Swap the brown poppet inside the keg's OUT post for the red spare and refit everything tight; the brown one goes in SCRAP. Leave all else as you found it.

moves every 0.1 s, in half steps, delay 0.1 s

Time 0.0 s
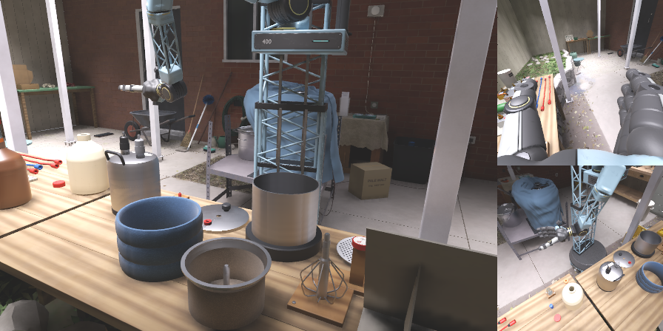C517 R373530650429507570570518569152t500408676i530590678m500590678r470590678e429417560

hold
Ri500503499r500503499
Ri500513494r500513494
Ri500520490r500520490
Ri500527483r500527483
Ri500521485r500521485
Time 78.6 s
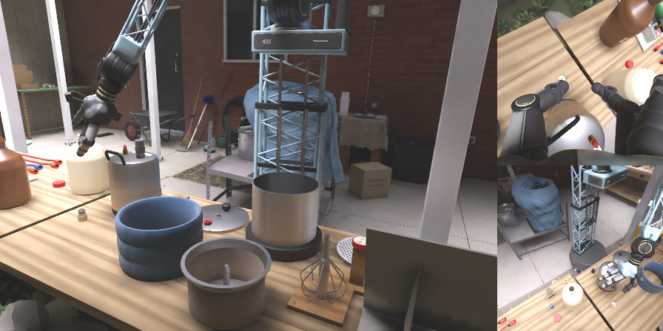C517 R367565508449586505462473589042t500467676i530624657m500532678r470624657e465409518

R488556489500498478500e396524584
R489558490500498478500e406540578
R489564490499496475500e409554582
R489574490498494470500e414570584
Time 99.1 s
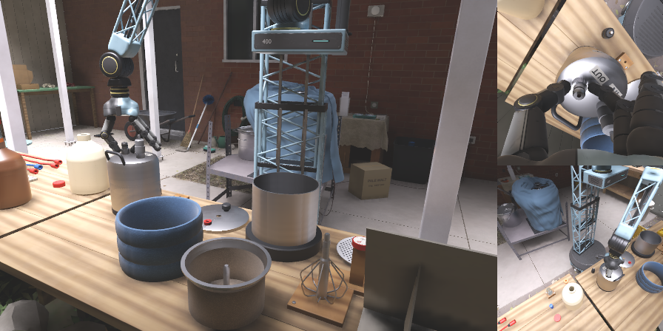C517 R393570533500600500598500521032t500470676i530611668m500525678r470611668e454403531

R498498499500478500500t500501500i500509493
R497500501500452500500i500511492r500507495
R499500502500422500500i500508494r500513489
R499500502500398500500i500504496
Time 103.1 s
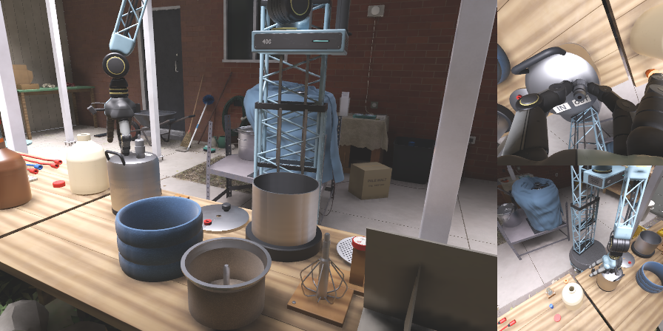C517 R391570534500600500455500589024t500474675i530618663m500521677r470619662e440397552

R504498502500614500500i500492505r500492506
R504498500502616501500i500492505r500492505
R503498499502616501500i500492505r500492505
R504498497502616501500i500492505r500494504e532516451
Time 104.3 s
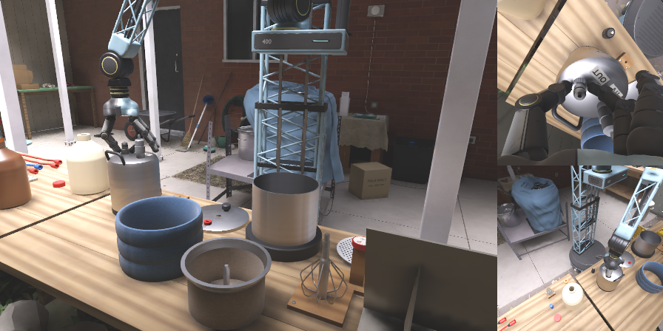C517 R392570533500600500598500520027t500473676i530605672m500523677r470605671e454403531

R500498500500498500500
R500498500500484500500i500501499m500502500r500501499
R499498502500464500500i500510493m500502500r500510493
R501500503500434500500i500514490m500502500r500514490
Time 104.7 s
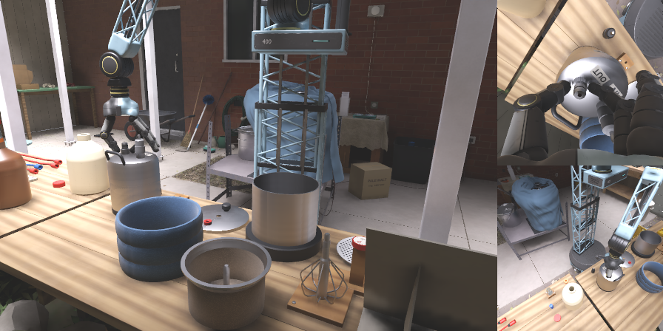C517 R392570533500600500596500528032t500470676i530605671m500526677r470606671e453402532

R501500503500410500500i500515489r500514490
R499500502500394500500i500511492r500510492
R497500501500388500500i500507495m500501500
R497500501500386500500r500502498
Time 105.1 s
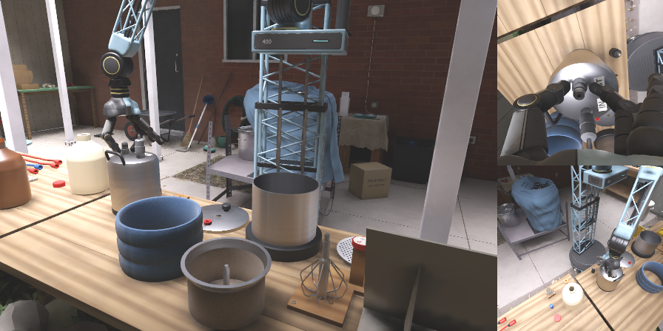C517 R392570534500600500567500575034t500470676i530621660m500527677r470622659e449400538

R499500502500386500500t500501500i500501499r500503497
R499498502501386498500t500504500i500501499m500496500e466490553
R500498500499388497500t500505500
R498498499498410499500
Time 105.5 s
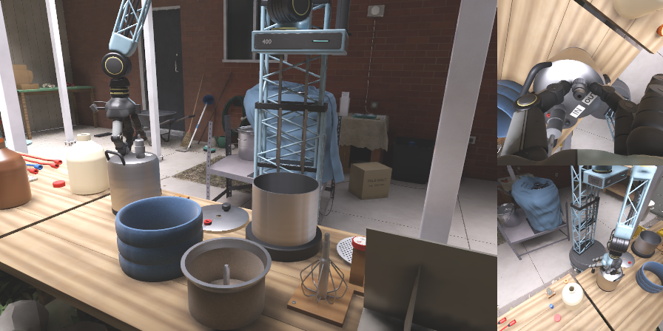C517 R392570534500600501490499599033t500471676i530623659m500527678r470621660e443398547

R499500502498440499500t500501500m500499500
R502500501500482500500t500504498i500500499m500495498r500502498
R502500501500520500500t500508497i500496503m500489496r500498501
R502500501500562500500t500510496i500493506m500486495r500494504
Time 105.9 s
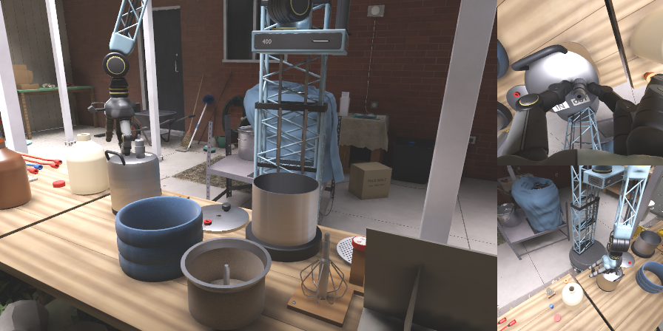C517 R392570534500600500447500585027t500473676i530622660m500523677r470620661e439397553

R502500501500594500500i500493505r500494505
R502498501500612500500t500511497i500495504m500487496r500496503
R502498501502616501500i500496503r500498501
R503498499502616501500i500494504
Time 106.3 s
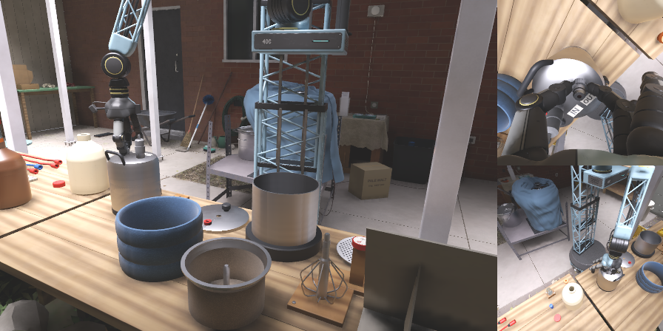C517 R392570534500600500514500599023t500475675i530612668m500521676r470610669e445399544

R501500498502616501500i500497502e532516451
R501500498502614501500m500486495r500502498
R501498498500610500500t500509497i500499501m500487496r500505497
R501500498499588502500t500504499m500494499r500503499
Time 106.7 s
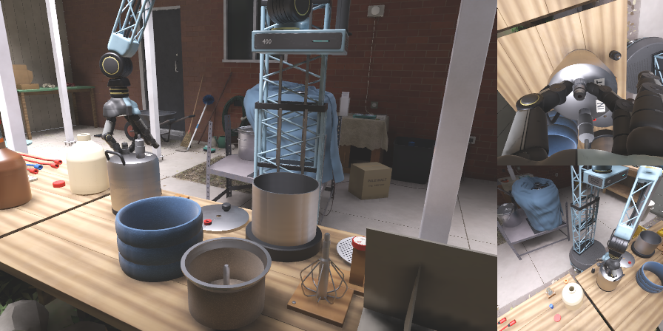C517 R392570534500600500576500565023t500475675i530608670m500521677r470603673e450401536

R501500498501560503500t500499500i500499500m500499500r500501499
R503500499502522501500m500500499
R501500498500484500500t500499500i500501499m500501500r500498502
R500500500500446500500m500501500r500497502
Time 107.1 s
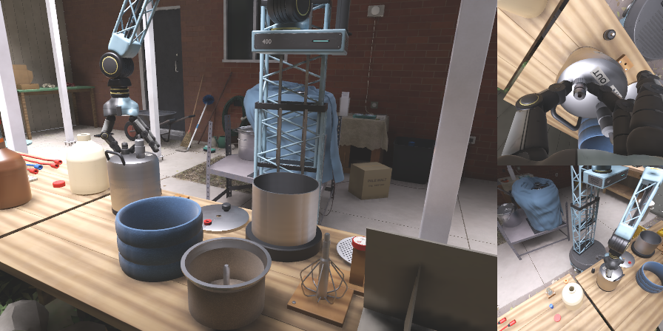C517 R392570533500600500597500526026t500473676i530606671m500522677r470604672e454403531

R498498504500416500500t500498500i500503498m500502500r500501500
R501500503500396500500t500497500m500503500r500503498
R499500502501388498500i500502499
R499500502501386498500i500506496r500510494
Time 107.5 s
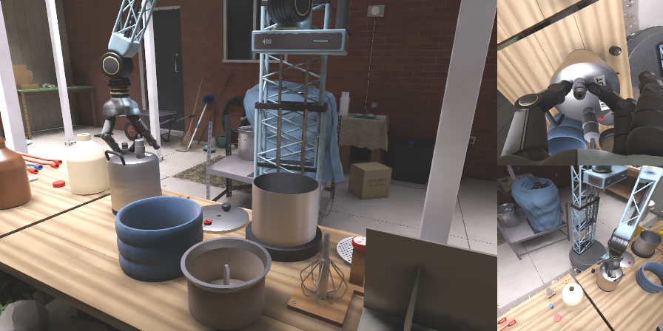C517 R392570533500600500571500570030t500472676i530609669m500525677r470604673e450401536

R499500502498386499500i500508494r500511492e462486557
R499500502498386499500t500503500i500514489m500498501r500516487
R497500501498386499500t500505500m500497501
R498500499500400500500t500501500m500500501
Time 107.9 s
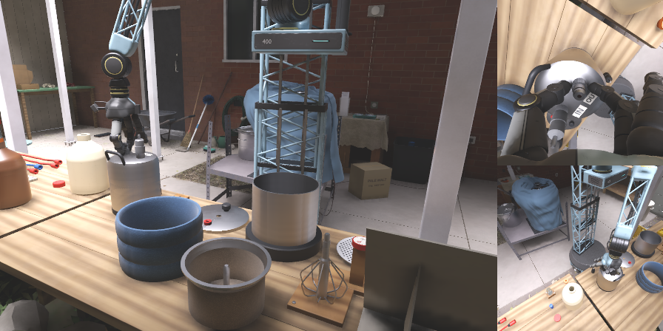C517 R392570534500600500486500599031t500472676i530621660m500526678r470616664e442398548

R500498500500430500500t500502499i500501499m500497498r500506495
Rt500505498i500497503m500491496r500501499
R499500502500510500500t500510497i500493506m500485495r500496503
R500500500500550500500t500510497i500491507m500487496r500491507e505502489
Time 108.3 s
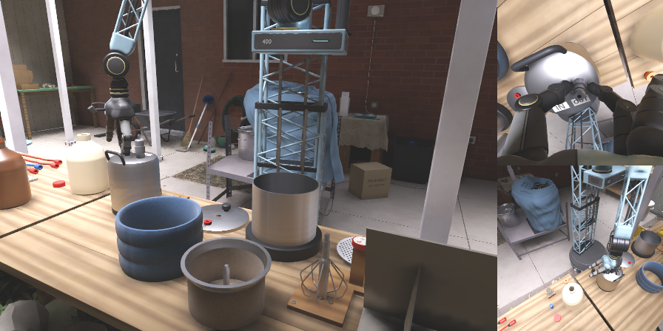C517 R392570534500600500447500585026t500473675i530622659m500522677r470622660e440397552

R502500501500586500500t500512497i500491507m500487496r500492506
R502500501500608500500i500492506r500492506
R503500499500614500500i500492505m500486496r500492505
R503500499500616500500i500495503r500492505
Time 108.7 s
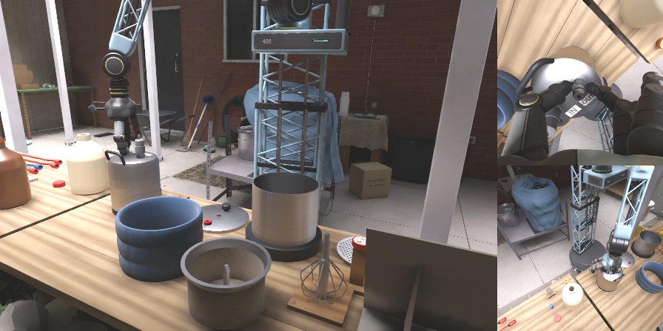C517 R392570534500600500497500600024t500474675i530612667m500521677r470612667e443398547

R503500499500616500500i500496502r500493504
R501500498502612501500i500495503r500493504
R501500498502608501500i500494503m500486495r500494503
R501500498502596501500t500506498i500497502m500491497r500498501e529516461
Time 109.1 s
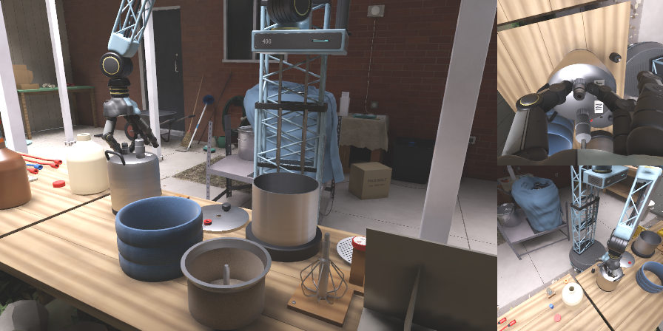C517 R392570534500600500572500569024t500474676i530606671m500521677r470603672e450401536

R501500498500570500500t500501500i500503498m500498500r500503498
R501500498500544500500t500499500m500501500
R501500498t500499500
Rt500499500r500502499
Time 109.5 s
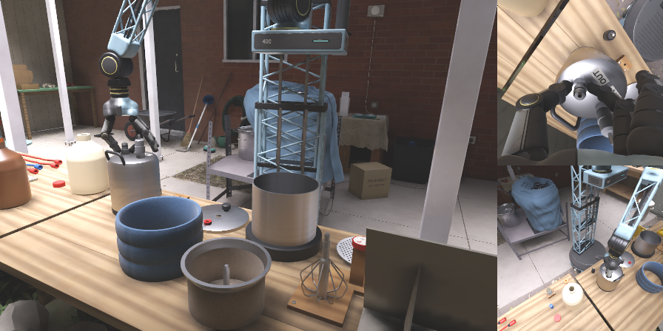C517 R392570534501600500597500523026t500474676i530605672m500523678r470603672e454403530

Rt500499500m500501500
R500500500499500502500t500497500m500503500
hold
R500500500500500500500i500504498r500503498
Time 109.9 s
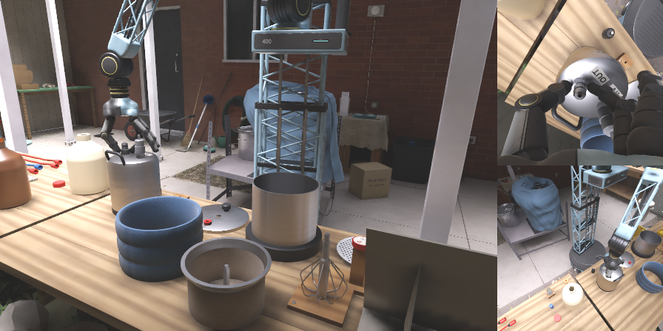C517 R392570533500600500598500521029t500472676i530606671m500524678r470605671e454404530

Ri500511493m500502500r500511493
Ri500513490r500514490
R500500500500494500500i500510492r500513490
R502498501500478500500r500509493
